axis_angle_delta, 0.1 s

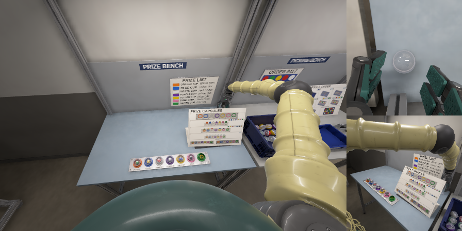R 873 -619 81, 0 0 -100, 41 91 0, 66. Base. Camera 129 -15 826, 69 -12 -71, -17 -99 0

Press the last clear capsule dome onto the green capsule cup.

position: 0.1 -0.1 -2.5; rotation: -0.43 -0.72 -0.55 0.1
base: 0.0 0.0 0.0
